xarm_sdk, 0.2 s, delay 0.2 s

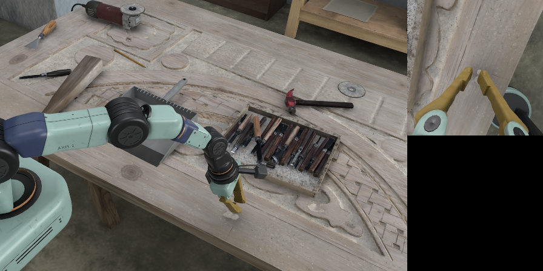R 421 -307 697, 20 -30 -93, -98 -13 -16, 13. Camera -173 -496 1488, 65 33 -68, 50 -86 7
arm.set_servo_cartesian([420.8, -307.4, 696.8, -170.0, -18.7, -85.5])
arm.set_gripper_position(111)

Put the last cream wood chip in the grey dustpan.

arm.set_servo_cartesian([418.3, -315.5, 688.7, -170.8, -20.0, -86.7])
